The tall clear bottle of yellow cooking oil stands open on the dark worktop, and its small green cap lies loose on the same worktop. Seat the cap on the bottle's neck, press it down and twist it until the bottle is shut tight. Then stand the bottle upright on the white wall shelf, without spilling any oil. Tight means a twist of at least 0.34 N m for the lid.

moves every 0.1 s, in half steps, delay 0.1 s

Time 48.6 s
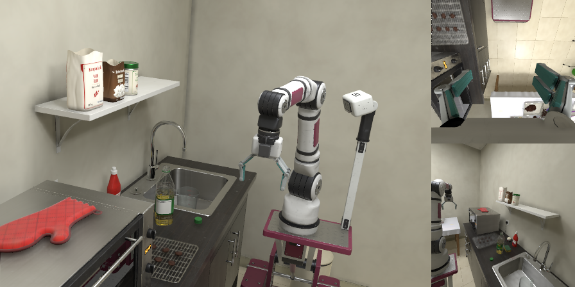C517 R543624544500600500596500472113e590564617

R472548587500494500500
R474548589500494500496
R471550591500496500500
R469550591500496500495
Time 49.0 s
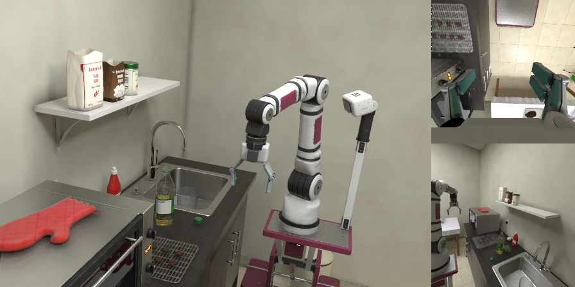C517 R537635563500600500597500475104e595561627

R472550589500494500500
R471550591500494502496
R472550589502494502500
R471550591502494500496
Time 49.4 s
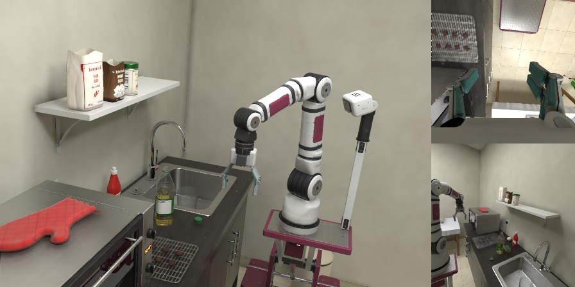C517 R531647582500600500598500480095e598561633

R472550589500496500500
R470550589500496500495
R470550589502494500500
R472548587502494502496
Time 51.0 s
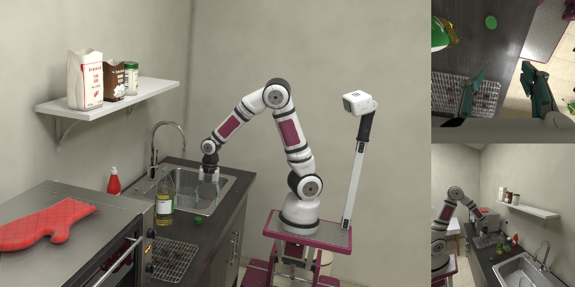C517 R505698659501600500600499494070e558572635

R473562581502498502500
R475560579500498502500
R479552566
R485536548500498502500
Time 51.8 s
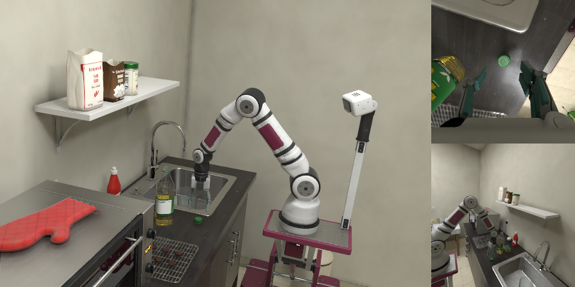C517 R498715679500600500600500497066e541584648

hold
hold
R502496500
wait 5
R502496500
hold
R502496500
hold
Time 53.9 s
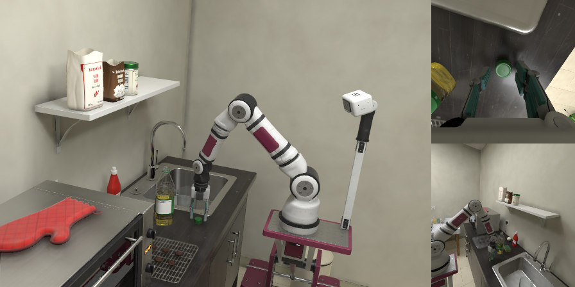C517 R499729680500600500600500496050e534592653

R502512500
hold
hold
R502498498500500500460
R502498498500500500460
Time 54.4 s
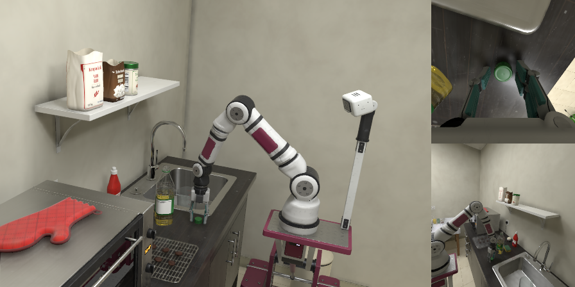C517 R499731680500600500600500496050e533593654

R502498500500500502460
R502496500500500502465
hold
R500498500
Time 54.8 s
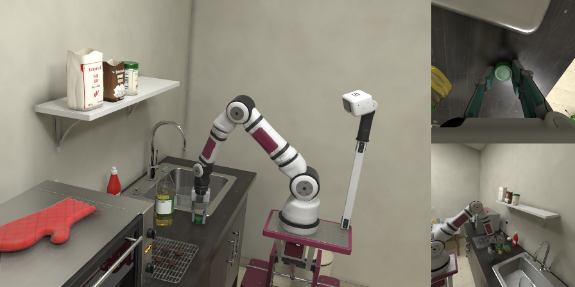C517 R499731680499600500600501496035e533593654

hold
hold
R500470500500496500500
R500440500500494498500
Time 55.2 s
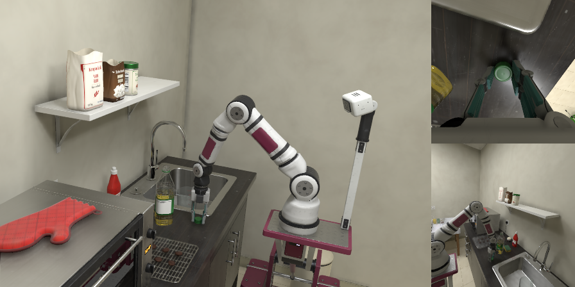C517 R499731680500600500600500497035e534591654

R494416497500494498500
R484400496500494498500
R476392497500492500500
R474396496500492500500
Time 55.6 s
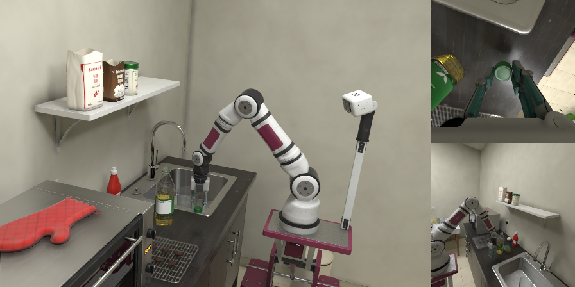C517 R497711679500600500600500502035e544581647

R475396494500492498500e538470475
R473396494498492498500e533476478
R471394494498492500500
R470398496500492500500
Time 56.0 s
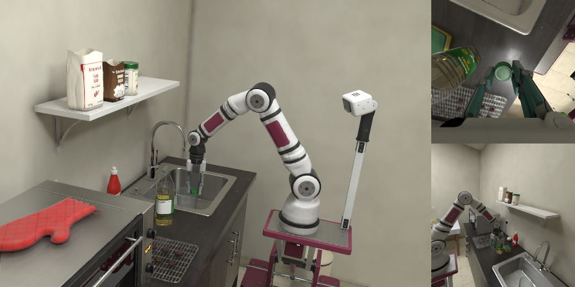C517 R491688678500600500600500508035e553575643

R467398493500490500500
R461398493500490500500
R451408491500490500500
R435416487500490500500
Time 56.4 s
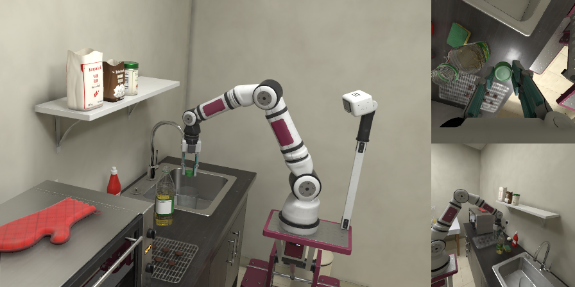C517 R482667677500600500599500515035e556573642

R419452485500492500500
R411486484498492500500
R425504486498494500500
R447508491500496502500
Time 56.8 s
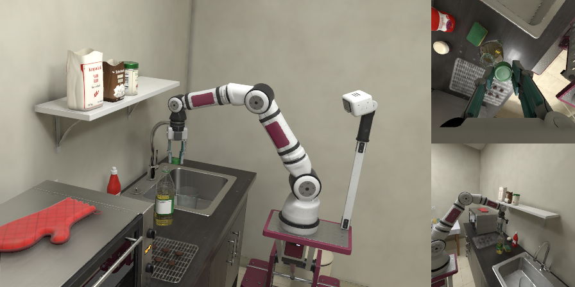C517 R465658674501600500598499522035e544581643

R473506494
hold
hold
hold
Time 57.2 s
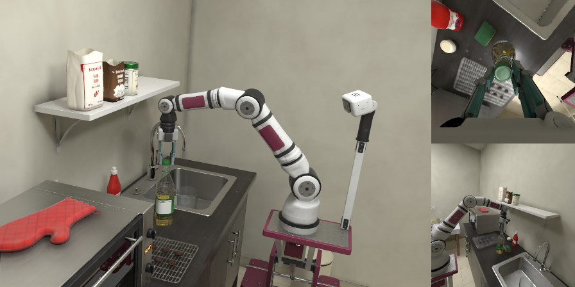C517 R460659673500600500597500523035e541583643

hold
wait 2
R503498506
R503500510
R501504506
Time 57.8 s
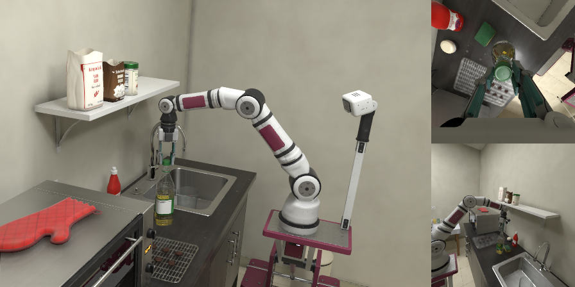C517 R460660674500600500597500523035e541583643

R502510500
R504516501
R504516501
R502516500
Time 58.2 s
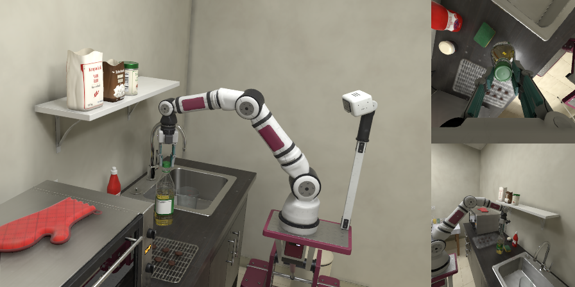C517 R460663674500600500597500523035e540584643

R502514500
R502508500
hold
hold
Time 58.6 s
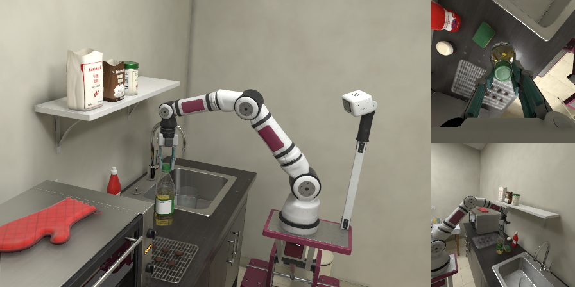C517 R460666674500600500597500523035e540585643

R502500500500518500500
R502506500500554500500
R502512500500578500500
R502518500500584500500
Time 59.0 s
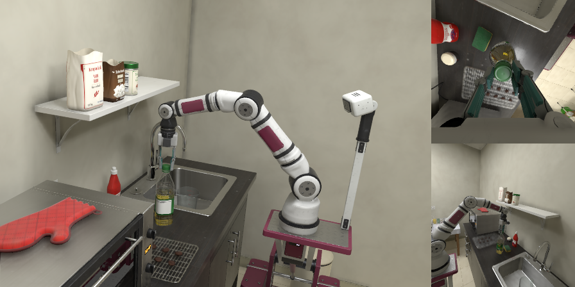C517 R460666674500600500599500489035e539585641

R502522500500586500500
R502524500500586500500
R502524500500586500500
R502524500500586500500
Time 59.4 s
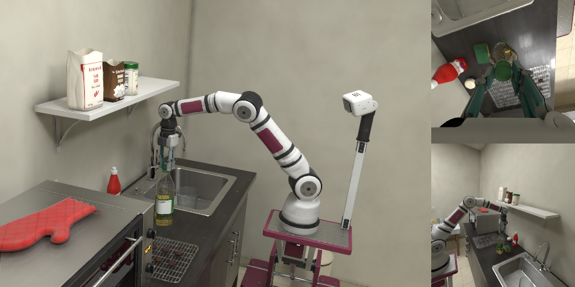C517 R460666674500600500578500438035e538586639

R502526500500586500500
R502526500500586498500
R502524500500588498500
R502524500500586498500
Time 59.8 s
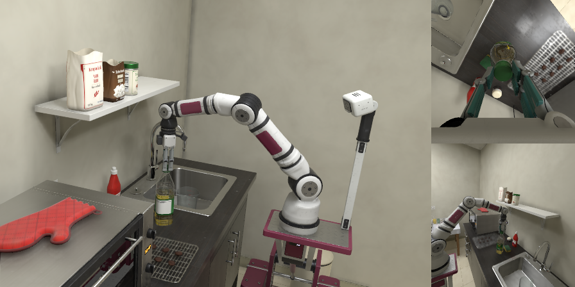C517 R460666674499600500518500402035e536588634

R502526498500586498500
R502526498500586498500
R502526498500586498500
R502526500498586500500
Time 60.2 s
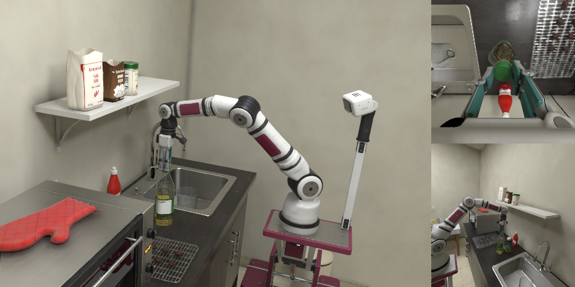C517 R460666674500600500454500411035e534590629

R502526500498584500500
R502524498500586498500
R502524498500586498500
R502524500498584498500
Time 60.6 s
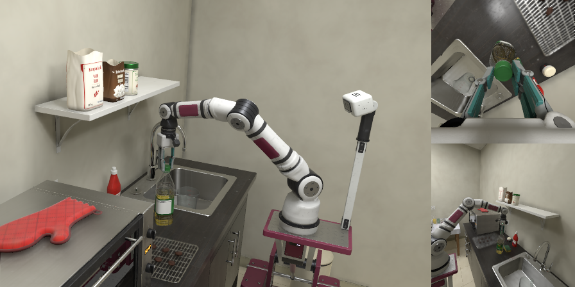C517 R460666674499600500410499456035e533592626

R502526498498586498500
R502526498500584498500
R502524500500584500500
R502524500498586500500
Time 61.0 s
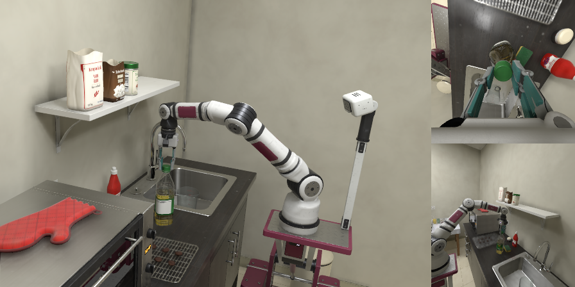C517 R460666674499600500402499518035e530595622

R502526500498588500500
R502524500500586498500
R502524500500580498500
R502524500500574500500
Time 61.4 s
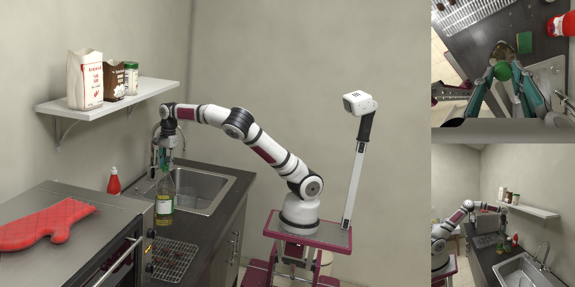C517 R460666674500600500426499568035e529598619

R502524500500564500500
R502526500500554498500
R502526500498550498500
R502524498498548500500
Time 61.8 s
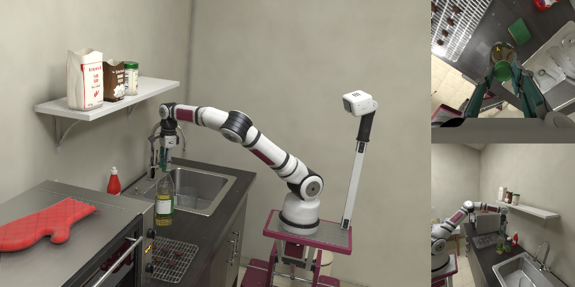C517 R460667674500600501467499595035e527601617

R502524498498540500500
R503524496498530498500
R500498500500488500500
hold
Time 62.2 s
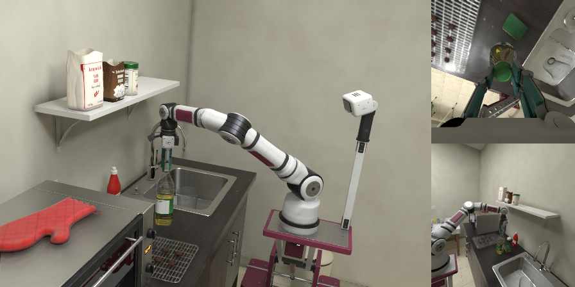C517 R460667674500600501485499599035e526602616

R502498502500492500500
hold
hold
R504498501500500500525
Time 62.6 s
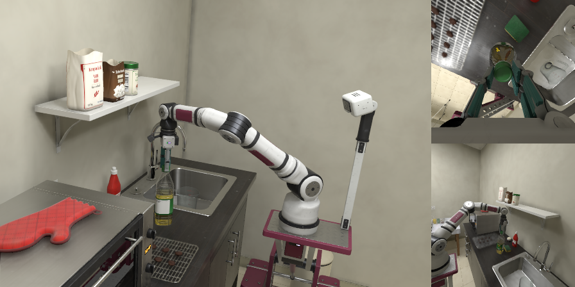C517 R460667674499600500477499597035e527601617

hold
hold
hold
hold
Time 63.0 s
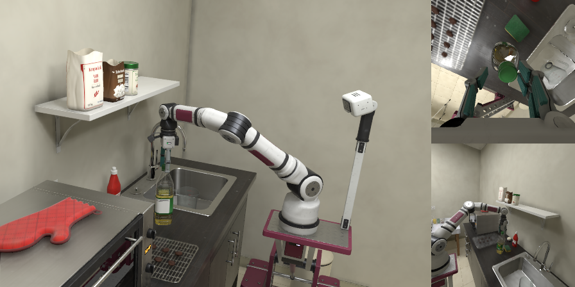C517 R460667675500600500477500597060e527601617

hold
hold
hold
hold
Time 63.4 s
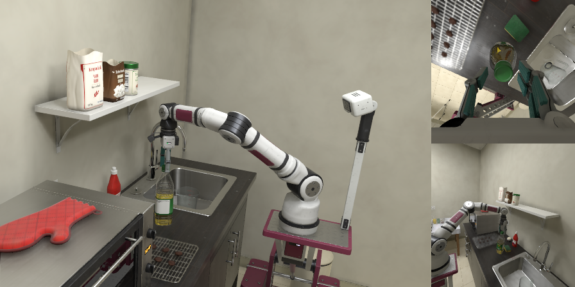C517 R460667674500600500477499597060e527601617

hold
R502498500499498510514
R502498500496498518538
R504498501492496525500
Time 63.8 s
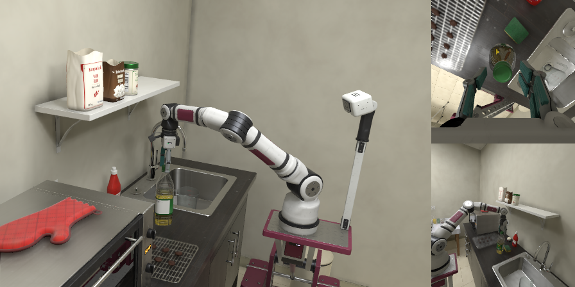C517 R460667675493600499476499597084e529599616

R504502501491494533536
R508504501491494535500
R510508503489494535500
R510512503489492535500e533462521
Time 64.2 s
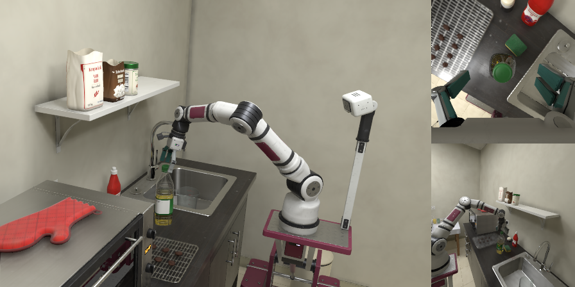C517 R461669675468594490471500596120e537589618

R512514504489494535500e529468526
R512520504489494535500
R510524503487494535500
R510528503487494535500
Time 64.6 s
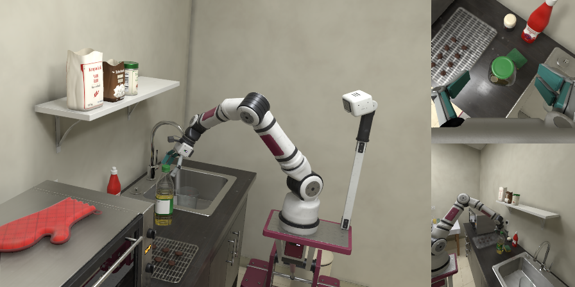C517 R462674675445581480466500594120e542583625

R508532503487492533500
R504538501485492532500
R502542500485494534500
R498546500485494534500
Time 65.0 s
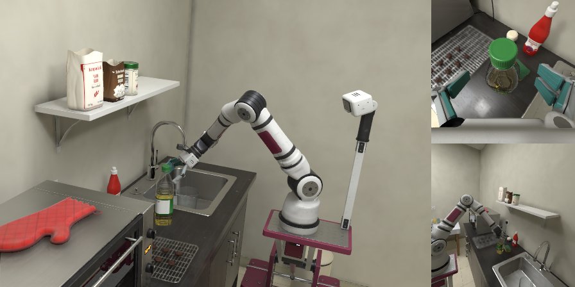C517 R463681676430565471462500592120e540584633

R496550499485492534500
R492556497485492534500e434578554
R491558495483494534500e434588554
R487562492483494532500
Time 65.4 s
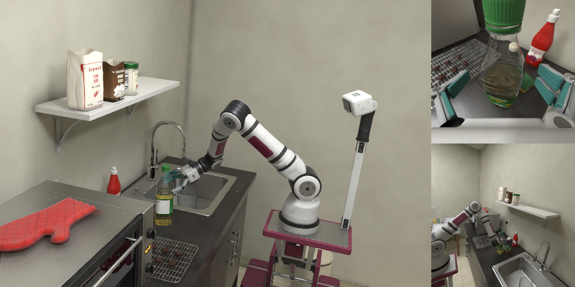C517 R461695675417539460457500590120e524601647

R487566494483494532500
R489554492486494526500
R495534495490496517500
R498516498495498507500
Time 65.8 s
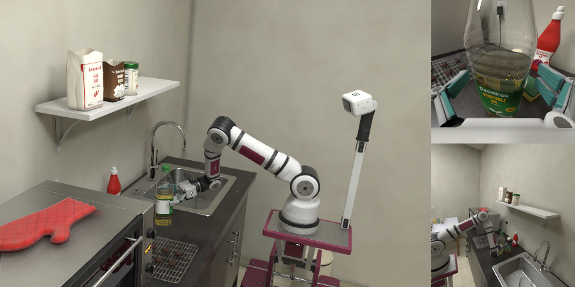C517 R458707674413519454453500588120e516620658

hold
hold
hold
R502498498500500500460
R502498498500500500460
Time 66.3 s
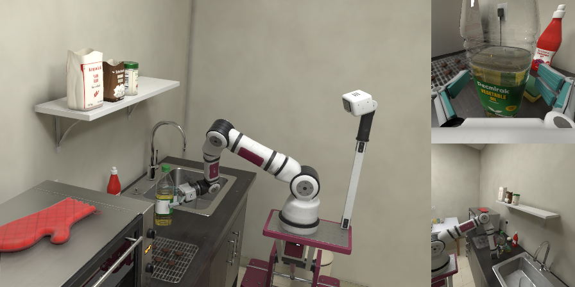C517 R458708674413518454453500588120e515621658

R502496500500500500460
R502496500500500500460
R502496500500500502490
R502496500500500502490
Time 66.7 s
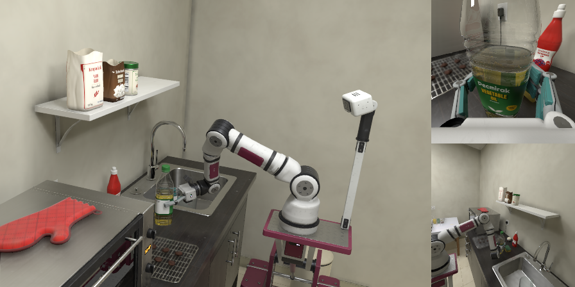C517 R458708674413518454453500588084e515621658

R502496500500500500490
hold
R502496500
hold
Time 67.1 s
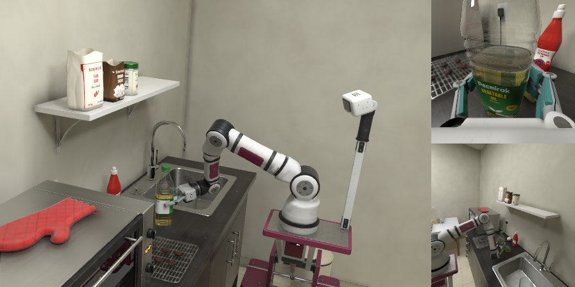C517 R458708674413518454453500588084e515621658

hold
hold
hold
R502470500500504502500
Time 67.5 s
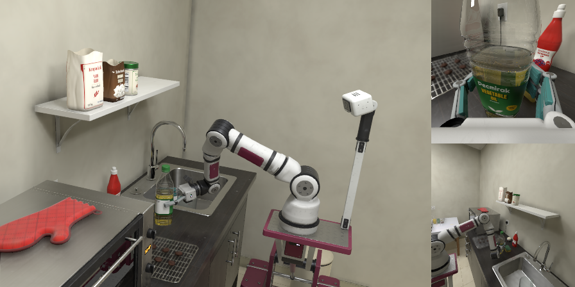C517 R458708674413518454453500588084e515621658

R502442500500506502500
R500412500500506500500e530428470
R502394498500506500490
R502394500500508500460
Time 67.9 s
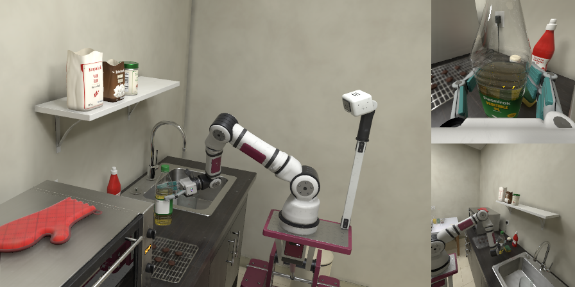C517 R458695674411517458457500590085e522607653

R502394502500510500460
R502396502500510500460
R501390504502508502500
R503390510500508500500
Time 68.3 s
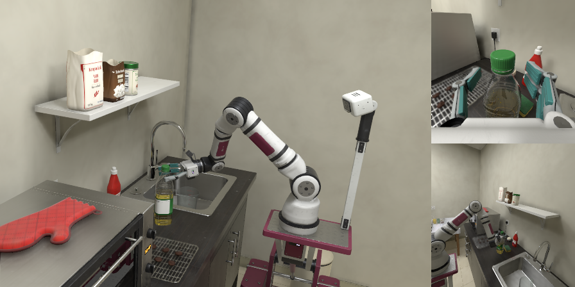C517 R458675674409517464463500593085e532592649

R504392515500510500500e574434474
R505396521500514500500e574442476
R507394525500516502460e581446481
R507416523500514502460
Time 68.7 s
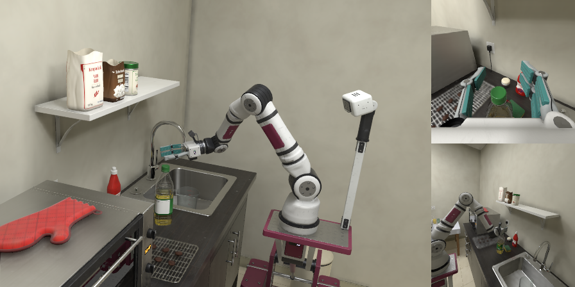C517 R458649678406517472472500596043e553575643

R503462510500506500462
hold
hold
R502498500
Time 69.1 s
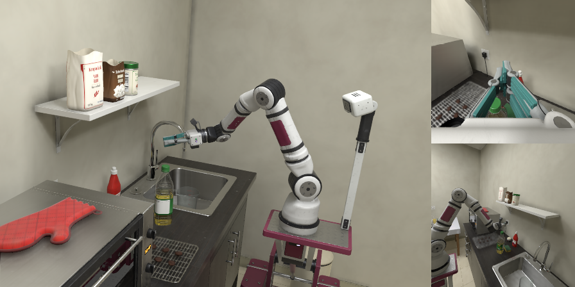C517 R459641680404517476476500597000e557573642

R502502498500500500515
R503514496
R503528492500500500540
R505540491
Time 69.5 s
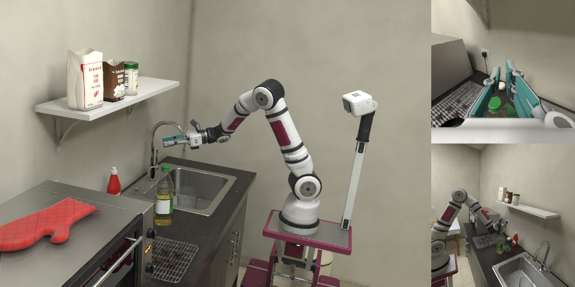C517 R459644680404517476476500597018e555574642

R508548489500500500540
R506552489500500500527
R506552489500500500540
R506552489500498500527
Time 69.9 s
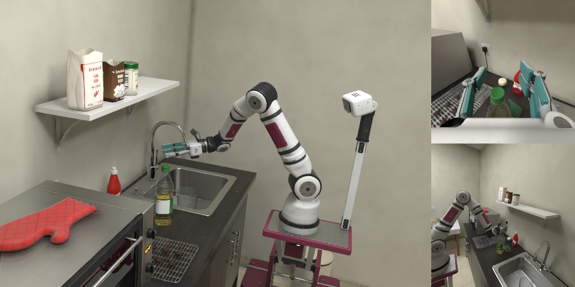C517 R460655677404517477476500597073e548579642

R504554488500500500540
R503558490500500500500
R501564492
R499582494
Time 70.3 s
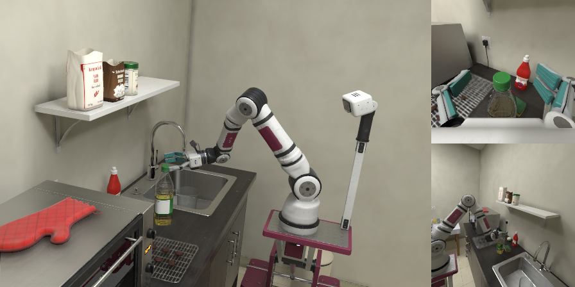C517 R460668675404517476476500597120e538587644

R497594492
R495598495
R494598497e436588513
R494596499e442588512
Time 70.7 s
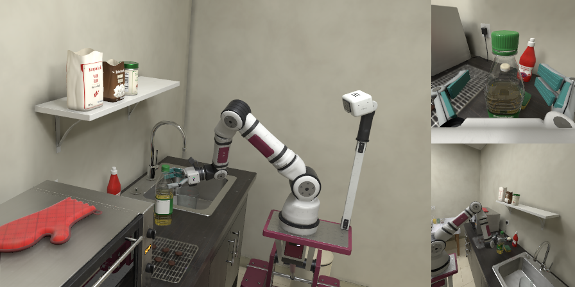C517 R459687674404517476476500597120e526599647

R496584497
R498564500
R498540498
R500518500
